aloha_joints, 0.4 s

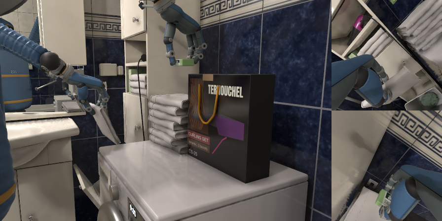R joints 145 -9 -14 88 -18 -32 56, 786 -405 1211, 0 0 -100, 70 -72 0, 53, tips 26 34 198, 37 113 200, 7 112 200, -22 113 193. L joints 105 25 53 95 36 29 -109, 805 41 973, 32 1 -95, -73 64 -24, 18, tips 27 -54 196, 37 -98 200, 7 -98 199, -22 -96 193. Torso joints 328. Camera -277 -683 1161, 94 31 -15, 31 -95 0
[1.840, 0.437, 0.922, 1.665, 0.628, 0.498, -1.907, 0.12, 0.027, -0.054, 0.196, 0.037, -0.098, 0.200, 0.007, -0.098, 0.199, -0.022, -0.096, 0.193, 2.536, -0.156, -0.237, 1.542, -0.319, -0.555, 0.985, 0.35, 0.026, 0.034, 0.198, 0.037, 0.113, 0.200, 0.007, 0.112, 0.200, -0.022, 0.113, 0.193, 0.328]

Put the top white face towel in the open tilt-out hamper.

[1.636, 0.390, 0.941, 1.522, 0.475, 0.490, -1.870, 0.02, 0.026, -0.072, 0.191, 0.036, -0.083, 0.195, 0.007, -0.090, 0.196, -0.022, -0.093, 0.192, 2.538, -0.153, -0.236, 1.539, -0.319, -0.561, 0.981, 0.25, 0.027, 0.046, 0.196, 0.037, 0.106, 0.198, 0.007, 0.107, 0.199, -0.022, 0.113, 0.193, 0.327]
